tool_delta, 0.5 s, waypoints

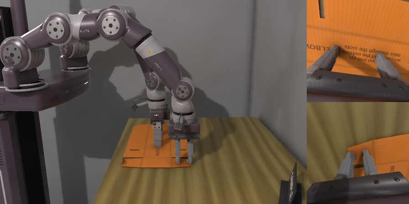R 86 405 848, 1 100 0, -100 1 5, 27. L 8 409 1030, 1 100 0, 6 0 100, 93. Base. Camera 424, -1 25 97, 100 3 0

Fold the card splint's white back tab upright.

R500503513494500500499 L501501513498500500501 B500500500
